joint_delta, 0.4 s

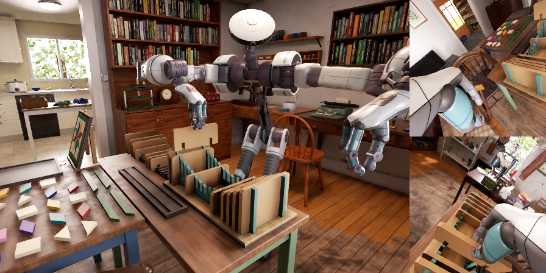R joints 122 41 -91 111 95 -54 -4, 658 18 274, 0 -1 -100, 30 95 -1, 8, tips 20 45 154, 30 73 154, 6 73 154. L joints 108 66 -69 63 107 -73 -47, 805 616 281, 0 0 -100, -76 65 0, 17, tips 19 -40 153, 30 -78 155, 6 -78 155. Torso joints 428. Base. Camera 1430 637 487, -77 -58 -26, -59 80 -1

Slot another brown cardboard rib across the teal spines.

R474441478462451538526492t501514496i500491497m500492496 L501501500502500499502499t500500500i500500500m500500500 T499 B500500500
